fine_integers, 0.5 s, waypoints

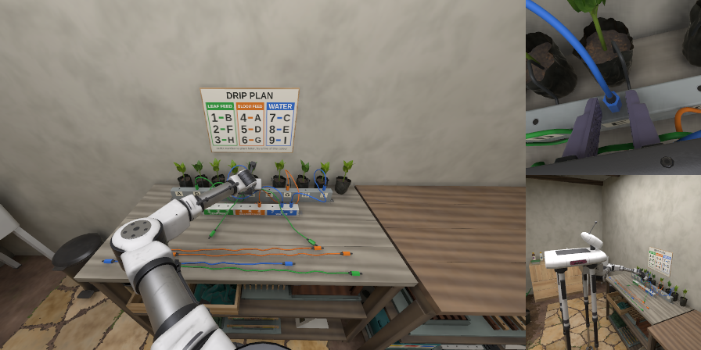R 944 60 892, 70 -2 -71, -2 -100 2, 27. Base. Head 0 34. Camera 258 0 1436, 83 0 -57, 0 -100 0
94437,6021,89205,28827,-109,11892,2673,0,0,0,15,6006

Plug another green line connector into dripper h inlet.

85377,4528,99035,29500,1831,8182,2673,7,-22,-2,34,6021
